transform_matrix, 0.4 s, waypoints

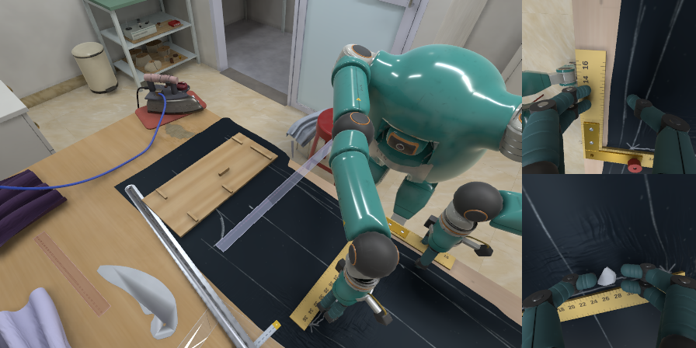R 621 101 10, 0 0 -100, 96 -26 0, 30, tips 0 -24 130, 12 23 131, -12 23 131. L 390 192 19, -8 0 -100, 100 0 -8, 50, tips 0 34 145, 12 -33 146, -12 -33 146. Base. Camera 895 105 672, -49 -44 -75, -67 75 0
right matrix: 0.264 0.965 -0.003 0.621 0.965 -0.264 0.002 0.101 0.001 -0.003 -1.000 0.010; gripper: 0.030; thumb: 0.000 -0.024 0.130; index: 0.012 0.023 0.131; middle: -0.012 0.023 0.131
left matrix: -0.005 0.997 -0.082 0.390 1.000 0.005 -0.002 0.192 -0.001 -0.082 -0.997 0.019; gripper: 0.050; thumb: 0.000 0.034 0.145; index: 0.012 -0.033 0.146; middle: -0.012 -0.033 0.146
base: 0.000 0.000 0.000

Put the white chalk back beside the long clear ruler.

right matrix: 0.261 0.965 -0.005 0.621 0.965 -0.261 0.004 0.101 0.003 -0.006 -1.000 0.000
left matrix: -0.005 0.997 -0.080 0.390 1.000 0.005 -0.002 0.192 -0.002 -0.080 -0.997 0.018; index: 0.012 -0.034 0.147; middle: -0.012 -0.033 0.147
